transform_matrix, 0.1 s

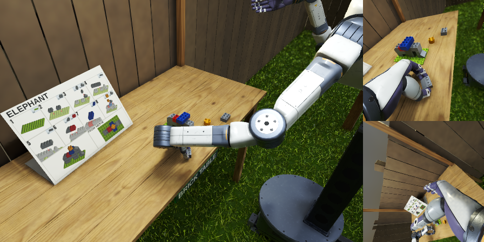R 498 -83 482, 16 98 7, 90 -12 -41, 96, tips 15 -12 123, 21 106 124, 4 106 125, -13 107 122, -28 104 102. L 415 525 18, -24 -24 -94, -70 72 0, 30, tips 15 -23 124, 24 -67 126, 6 -68 125, -10 -41 66, -21 -39 59. Base. Camera -49 1059 735, 53 -58 -62, -73 -68 0
right matrix: 0.394 0.904 0.165 0.498 -0.129 -0.123 0.984 -0.083 0.910 -0.409 0.068 0.482; gripper: 0.096; thumb: 0.015 -0.012 0.123; index: 0.021 0.106 0.124; middle: 0.004 0.106 0.125; ring: -0.013 0.107 0.122; little: -0.028 0.104 0.102
left matrix: -0.675 -0.697 -0.242 0.415 -0.654 0.717 -0.242 0.525 0.342 -0.005 -0.940 0.018; gripper: 0.030; thumb: 0.015 -0.023 0.124; index: 0.024 -0.067 0.126; middle: 0.006 -0.068 0.125; ring: -0.010 -0.041 0.066; little: -0.021 -0.039 0.059
base: 0.000 0.000 0.000

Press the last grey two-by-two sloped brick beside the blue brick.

left matrix: -0.675 -0.697 -0.243 0.414 -0.654 0.717 -0.242 0.526 0.343 -0.004 -0.939 0.018; gripper: 0.027; thumb: 0.015 -0.025 0.124; index: 0.023 -0.066 0.125; middle: 0.006 -0.065 0.125
